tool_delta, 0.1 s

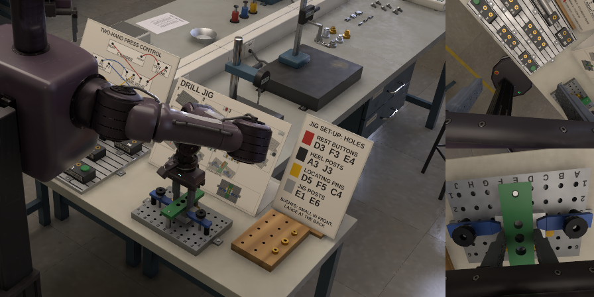R -14 1193 1461, 0 100 0, -80 0 60, 39. L -412 821 1695, 0 100 0, 99 0 14, 110. Base. Camera 1274, 5 57 82, 100 -8 0

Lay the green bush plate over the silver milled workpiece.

R500500502500500500510 L500500500500500500500 B500500500
